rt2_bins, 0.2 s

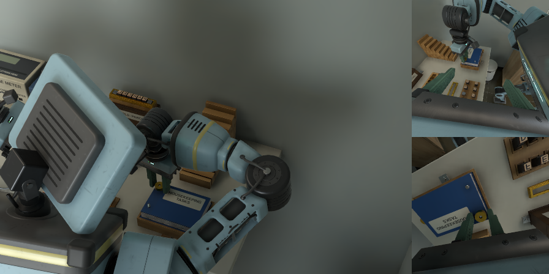R 455 -170 73, -1 -1 -100, 35 94 -1, 31. L 365 62 255, -2 -84 -54, -98 11 -14, 110. Base. Camera -530 -492 1295, 69 14 -71, 20 -98 0

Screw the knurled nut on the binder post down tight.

0 128 128 128 128 128 152 183 128 128 128 128 128 128 0 128 128 128
